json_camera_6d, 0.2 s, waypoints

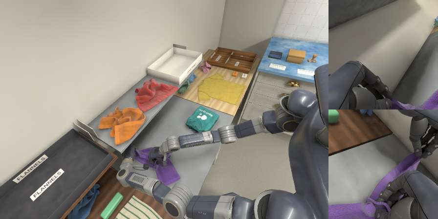R -50 332 1004, 8 74 67, -97 -10 23, 4, tips 15 39 123, 21 58 125, 4 58 125, -12 53 122, -28 55 110. L -190 251 1006, 0 17 99, 15 97 -17, 0, tips 14 -41 125, 21 -53 126, 4 -53 125, -13 -47 122, -28 -49 110. Base. Camera 978, -8 -70 -71
{"right": {"position": [-0.050, 0.332, 1.004], "rotation": [-0.237, 0.663, -0.710, -0.968, -0.102, 0.228], "gripper": 0.004, "thumb": [0.015, 0.039, 0.123], "index": [0.021, 0.058, 0.125], "middle": [0.004, 0.058, 0.125], "ring": [-0.012, 0.053, 0.122], "little": [-0.028, 0.055, 0.110]}, "left": {"position": [-0.190, 0.251, 1.006], "rotation": [0.989, -0.147, 0.027, 0.150, 0.974, -0.169], "gripper": 0.000, "thumb": [0.014, -0.041, 0.125], "index": [0.021, -0.053, 0.126], "middle": [0.004, -0.053, 0.125], "ring": [-0.013, -0.047, 0.122], "little": [-0.028, -0.049, 0.110]}, "base": [0.000, 0.000, 0.000]}

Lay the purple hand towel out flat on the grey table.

{"right": {"position": [-0.048, 0.320, 0.998], "rotation": [-0.243, 0.670, -0.701, -0.970, -0.147, 0.196], "gripper": 0.000, "thumb": [0.016, 0.052, 0.118], "index": [0.020, 0.049, 0.122], "middle": [0.004, 0.054, 0.123], "ring": [-0.012, 0.054, 0.122], "little": [-0.028, 0.055, 0.110]}, "left": {"position": [-0.190, 0.251, 1.006], "rotation": [0.989, -0.147, 0.028, 0.150, 0.974, -0.169], "gripper": 0.000, "thumb": [0.016, -0.050, 0.121], "index": [0.021, -0.047, 0.123], "middle": [0.004, -0.051, 0.124], "ring": [-0.013, -0.047, 0.122], "little": [-0.028, -0.049, 0.110]}, "base": [0.000, 0.000, 0.000]}
